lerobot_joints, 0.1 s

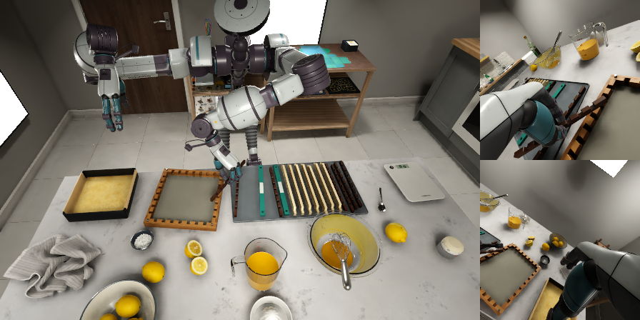R joints 99 84 -33 117 -94 92 -150, 573 -475 364, 0 -1 -100, 100 0 0, 119, tips 21 -14 152, 30 130 154, 6 130 155. L joints 137 4 -114 102 84 -98 147, 652 -108 68, 0 3 -100, -60 -80 -2, 6, tips 22 -45 153, 29 -71 155, 6 -71 155. Torso joints 425. Base. Camera 1414 -140 913, -71 8 -70, 10 99 0
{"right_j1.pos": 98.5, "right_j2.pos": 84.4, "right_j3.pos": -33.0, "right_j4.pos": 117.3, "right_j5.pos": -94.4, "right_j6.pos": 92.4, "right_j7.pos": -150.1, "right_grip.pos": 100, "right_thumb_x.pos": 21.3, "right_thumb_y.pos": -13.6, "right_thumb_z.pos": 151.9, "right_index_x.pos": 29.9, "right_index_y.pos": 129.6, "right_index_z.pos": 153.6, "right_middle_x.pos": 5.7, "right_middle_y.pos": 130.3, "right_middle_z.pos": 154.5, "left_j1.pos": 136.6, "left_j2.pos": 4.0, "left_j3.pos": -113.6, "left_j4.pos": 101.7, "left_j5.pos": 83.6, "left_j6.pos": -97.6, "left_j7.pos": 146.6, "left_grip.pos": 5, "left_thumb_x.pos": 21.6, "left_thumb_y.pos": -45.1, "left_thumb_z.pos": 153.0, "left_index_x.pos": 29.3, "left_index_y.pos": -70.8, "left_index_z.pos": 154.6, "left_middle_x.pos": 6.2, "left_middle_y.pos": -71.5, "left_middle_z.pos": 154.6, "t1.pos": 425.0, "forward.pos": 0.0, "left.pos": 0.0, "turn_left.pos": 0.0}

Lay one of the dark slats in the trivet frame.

{"right_j1.pos": 98.6, "right_j2.pos": 84.5, "right_j3.pos": -32.9, "right_j4.pos": 117.3, "right_j5.pos": -94.3, "right_j6.pos": 92.4, "right_j7.pos": -150.1, "right_grip.pos": 100, "right_thumb_x.pos": 21.2, "right_thumb_y.pos": -13.5, "right_thumb_z.pos": 151.9, "right_index_x.pos": 30.0, "right_index_y.pos": 129.5, "right_index_z.pos": 153.6, "right_middle_x.pos": 5.7, "right_middle_y.pos": 130.2, "right_middle_z.pos": 154.5, "left_j1.pos": 137.6, "left_j2.pos": 2.7, "left_j3.pos": -113.7, "left_j4.pos": 103.5, "left_j5.pos": 80.3, "left_j6.pos": -94.3, "left_j7.pos": 141.3, "left_grip.pos": 0, "left_thumb_x.pos": 22.6, "left_thumb_y.pos": -55.1, "left_thumb_z.pos": 150.0, "left_index_x.pos": 29.1, "left_index_y.pos": -64.5, "left_index_z.pos": 152.4, "left_middle_x.pos": 6.3, "left_middle_y.pos": -68.4, "left_middle_z.pos": 153.4, "t1.pos": 424.4, "forward.pos": 0.1, "left.pos": 0.1, "turn_left.pos": 0.0}
